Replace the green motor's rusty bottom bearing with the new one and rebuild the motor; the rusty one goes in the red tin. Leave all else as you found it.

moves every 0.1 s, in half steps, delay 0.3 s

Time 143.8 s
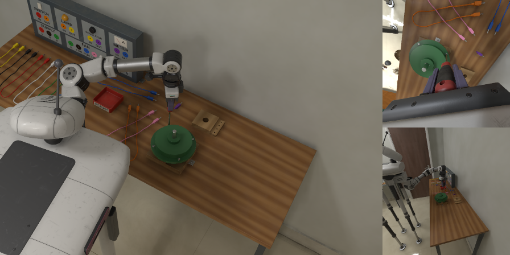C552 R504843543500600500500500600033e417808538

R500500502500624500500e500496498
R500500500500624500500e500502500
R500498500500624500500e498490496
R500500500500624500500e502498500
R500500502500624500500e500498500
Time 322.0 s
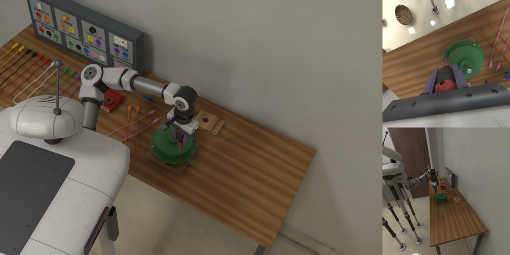C552 R516844503500600501427499569033e436807539

R500510500498622500500e494504502
R500510500498622500500e496508504
R500510500496620500500e494504502
R500510500496620500500e494504502
R500510500496622500500e498512504
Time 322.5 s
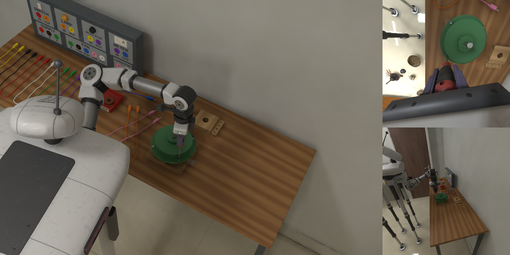C552 R515844503500600501524499597033e436807539

R500510500498622500500e502514504
R502510500498622502500e504514504
R502510500498622502500e500500500
R502510498498624502500e502506502
R500508498498616500500e498500500
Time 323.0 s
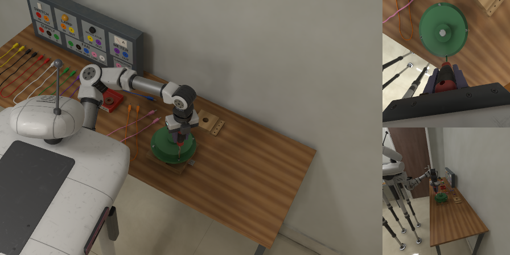C552 R515844504501600501596499527033e435808539

R500508498498578502500
R500500500500480500500e502506502
hold
hold
hold
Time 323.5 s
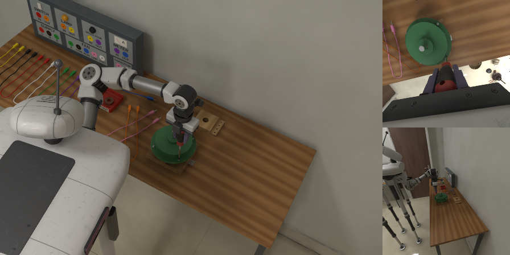C552 R516844504500600501586500450033e435807539

hold
R500484500500498500500
R500464502500494500500
R498438506500482500500
R496410510502462498500
R494430516500436500500
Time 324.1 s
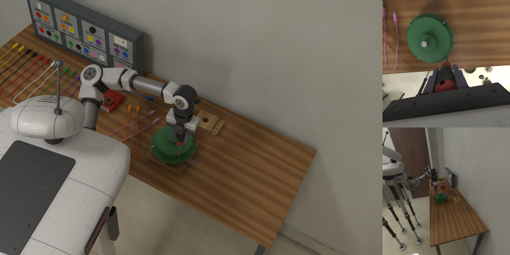C552 R516844504500600500594500466033e436808539

R495456526498414500500
R493462530498400500500
R491462530500394500500e480466482
R491466532500390500500e488486492
R491472532500390500500e488488492
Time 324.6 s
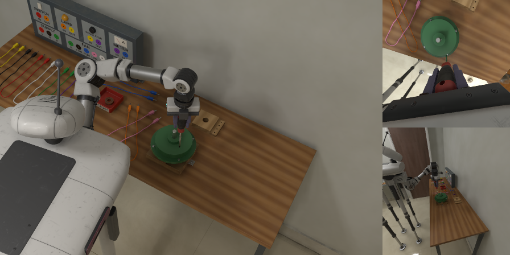C552 R515828508500600500599500517033e433796534

R491476532500390500500e490494496
R491482532500390500500e488488492
R493490532500388500500e488496496
R491496532500388500500e488494496
R491498532500390500500e488502500
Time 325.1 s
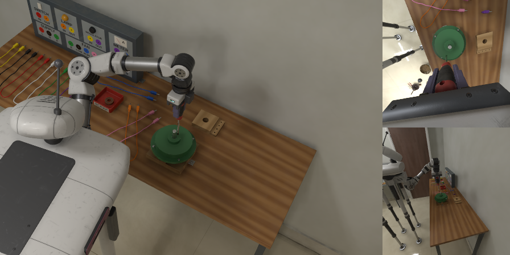C552 R512820516500600500540500591033e428791531

R491500532500390500500e490504502
R493502532500390500500e490500500
R493502532500388500500e488498498
R491506532500388500500e488498498
R491512532500390500500e490510504
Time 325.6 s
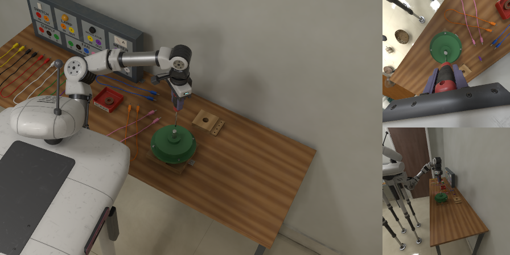C552 R510819525500600500445500584033e425790531

R491518532500390500500e488506502
R491524532500390500500e488514506
R491528530500388500500e486506502
R493534530500388500500e488516508
R493534532500390500500e486510504
